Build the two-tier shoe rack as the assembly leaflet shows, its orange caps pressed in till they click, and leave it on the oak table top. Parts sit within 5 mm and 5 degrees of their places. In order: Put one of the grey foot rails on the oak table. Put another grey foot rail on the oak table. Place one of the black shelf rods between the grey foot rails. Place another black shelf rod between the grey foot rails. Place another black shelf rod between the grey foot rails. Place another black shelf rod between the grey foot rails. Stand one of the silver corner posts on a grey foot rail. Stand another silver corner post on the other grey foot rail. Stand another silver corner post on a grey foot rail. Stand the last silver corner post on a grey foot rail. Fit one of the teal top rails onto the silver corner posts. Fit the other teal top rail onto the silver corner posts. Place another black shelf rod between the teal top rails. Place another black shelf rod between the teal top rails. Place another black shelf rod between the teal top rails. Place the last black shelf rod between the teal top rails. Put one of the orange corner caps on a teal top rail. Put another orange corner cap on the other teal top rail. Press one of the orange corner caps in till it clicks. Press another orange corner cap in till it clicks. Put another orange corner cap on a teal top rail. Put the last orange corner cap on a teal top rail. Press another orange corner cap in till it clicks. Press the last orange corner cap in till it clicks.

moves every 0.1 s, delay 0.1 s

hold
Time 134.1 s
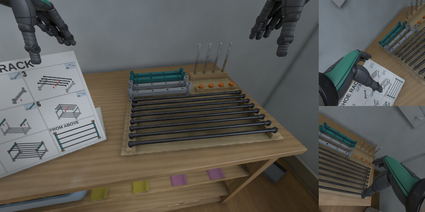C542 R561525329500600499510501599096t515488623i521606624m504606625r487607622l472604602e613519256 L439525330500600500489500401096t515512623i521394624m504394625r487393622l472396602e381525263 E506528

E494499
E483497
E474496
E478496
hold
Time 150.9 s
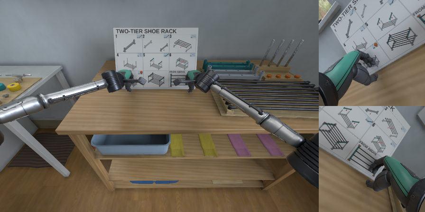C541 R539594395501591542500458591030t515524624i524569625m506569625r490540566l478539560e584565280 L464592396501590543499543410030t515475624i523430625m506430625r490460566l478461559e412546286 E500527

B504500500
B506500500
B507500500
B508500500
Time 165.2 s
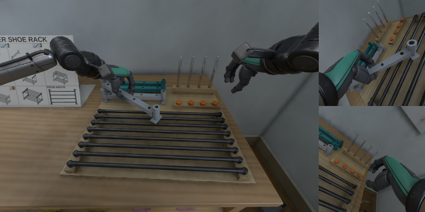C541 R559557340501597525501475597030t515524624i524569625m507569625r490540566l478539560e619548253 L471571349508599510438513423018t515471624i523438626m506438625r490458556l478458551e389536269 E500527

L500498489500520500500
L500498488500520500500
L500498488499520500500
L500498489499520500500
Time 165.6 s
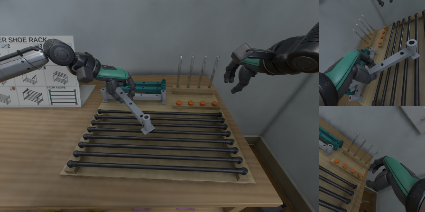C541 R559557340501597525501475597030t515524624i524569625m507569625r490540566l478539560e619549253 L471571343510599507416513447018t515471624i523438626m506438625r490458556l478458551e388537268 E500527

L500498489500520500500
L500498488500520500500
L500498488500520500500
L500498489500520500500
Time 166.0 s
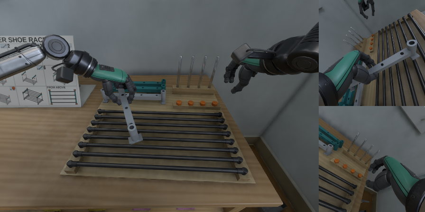C541 R559557340501597525501475597030t515524624i524569625m507569625r490540566l478539560e619549253 L471570339512599505406513469018t515471624i523438626m506438625r490458556l478458551e389539269 E500527

L500499490500519500500
L500499491500516501500
L500499493500512501500
L500498496500507500500
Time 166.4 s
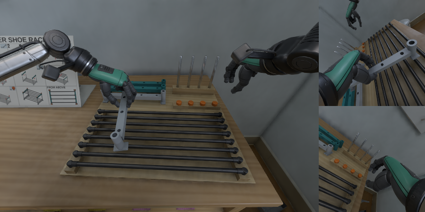C541 R559557340501597525501475597030t515524624i524569625m507569625r490540566l478539560e619549253 L471570334512599502401512498018t515471624i523438626m506438625r490458556l478458551e391540271 E500527

Le500497501
hold
hold
hold
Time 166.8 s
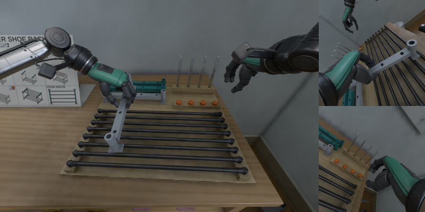C541 R559556340501597525501475597030t515524624i524569625m507569625r490540566l478539560e619548253 L471569333512599501401512502018t515471624i523438626m506438625r490458556l478458551e391539272 E500527

hold
B500501500
B498505500
B494512500
B489521500
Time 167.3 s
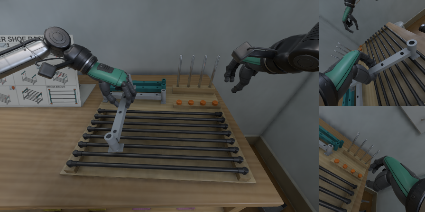C541 R558557340501597525501475597030t515524624i524569625m507569625r490540566l478539560e617548252 L471569333512599501401512502018t515471624i523438626m506438625r490458556l478458551e390539271 E500527

B485530501
B481537501
B479542500
B477546500
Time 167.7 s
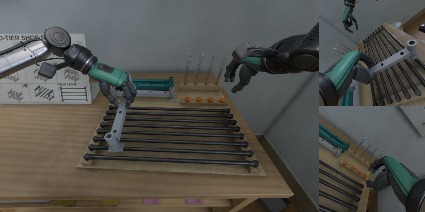C541 R559556340501597525501475597030t515524624i524569625m507569625r490540566l478539560e616548252 L471569333512599501401512502018t515471624i523438626m506438625r490458556l478458551e389539270 E500527

B476549500
B475550501
B476548501
B477545501
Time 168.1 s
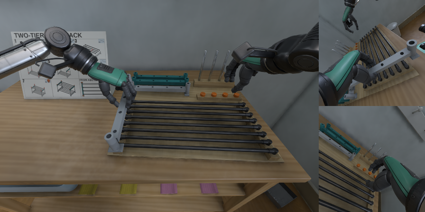C541 R559556340501597525501475597030t515524624i524569625m507569625r490540566l478539560e619548253 L471569334512599501401512502018t515471624i523438626m506438625r490458556l478458551e391539271 E500527

B479541500
B482535500
B486528500
B491520500
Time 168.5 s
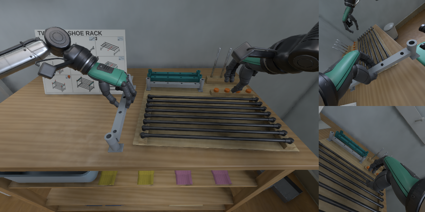C541 R559556340501597526501474597030t515524624i524569625m507569625r490540566l478539560e619548253 L471569334513599501401513501018t515471624i523438626m506438625r490458556l478458551e392539272 E500527

B495511500
hold
hold
hold
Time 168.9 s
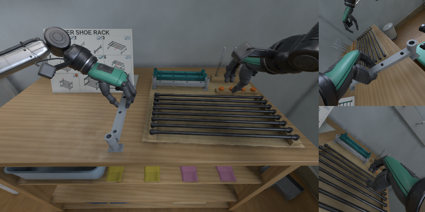C541 R559556340501597526501474597030t515524624i524569625m507569625r490540566l478539560e619548253 L471569334513599501401513501018t515471624i523438626m506438625r490458556l478458551e392539271 E500527

hold
hold
hold
hold
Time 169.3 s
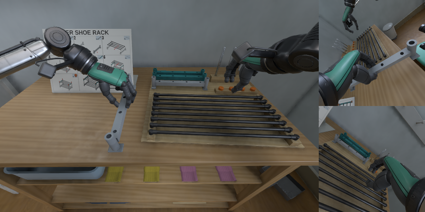C541 R559556340501597525501474597030t515524624i524569625m507569625r490540566l478539560e619548253 L471569334512599501401512502018t515471624i523438626m506438625r490458556l478458551e391539272 E500527

hold
L501511508498500501500
L503524516497500502500t500490498i500505498m500504499r500499500
L504535523496500504500
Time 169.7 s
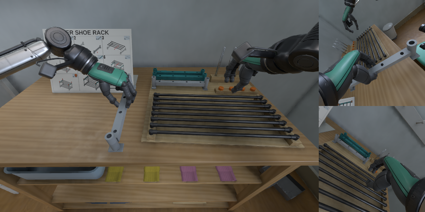C541 R559556340501597526501474597030t515524624i524569625m507569625r490540566l478539560e619548253 L471571335512599500401512501018t515471624i523438626m506438625r490458556l478458551e392539273 E500527

L505538525496500504500
L503533519496500503500
L502523511
L500511505500499501500
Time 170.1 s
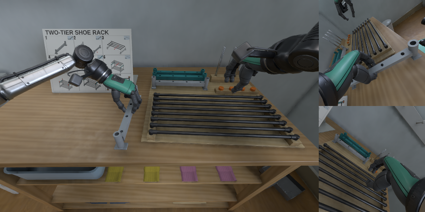C541 R558556340501597525501475597030t515524624i524569625m507569625r490540566l478539560e618548253 L472587344507600493400507501018t515471624i524438625m506437625r490457556l478458551e402545280 E500527

L500503501
hold
hold
hold
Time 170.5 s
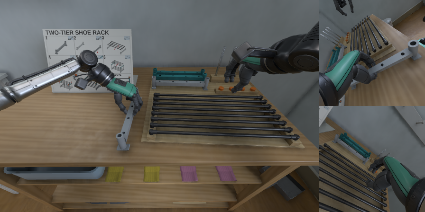C541 R558556340501597525501475597030t515524624i524569625m507569625r490540566l478539560e619548253 L473589345506600494400506500018t515471624i524438625m506437625r490457556l478458551e403545280 E500527

L500498499501499500500
L500497499502498501500e496494498
L500498499503498502500t502490497
L500499499503498502500
L500501499501498501500
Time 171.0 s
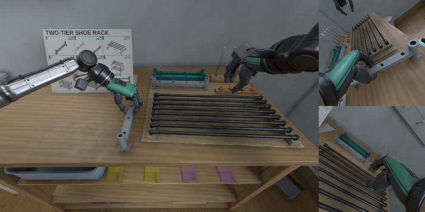C541 R558556340501597525501474597030t515524624i524569625m507569625r490540566l478539560e619548253 L473588345505600497400505498018t515470624i524438625m506437625r490457556l478458551e401544279 E500527

hold
hold
hold
hold
L499500500501501500500
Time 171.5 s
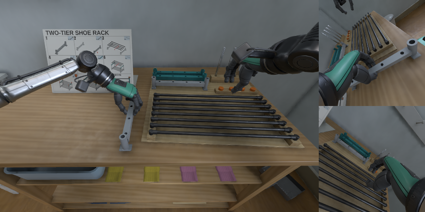C541 R559557340501597525501475597030t515524624i524569625m507569625r490540566l478539560e619548253 L473589345504600497400504496018t515470624i524438625m507437625r490457556l478458551e401544279 E500527

L499502500501502500500t501493498i499504499m499504499
L499504500501502500500t500497500i500501500m500501500
L500504499t500501500i500499500m500499500
Lt500501500i500499500m500498500
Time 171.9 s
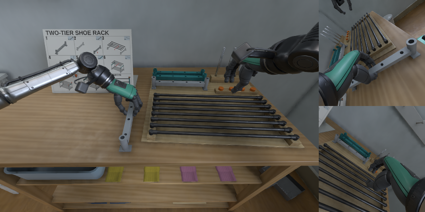C541 R559557340501597525501475597030t515524624i524569625m507569625r490540566l478539560e619548253 L472590345504600498400504499020t515472624i524437625m506437626r490457556l478458551e401545279 E500527

Lt500502500i500498500m500498500
Lt500502500i500497500m500497500
Lt500504500i500494500m500494500r500501501l500501501
Lr500501502
R500499500 L500494500r500502506l501502505
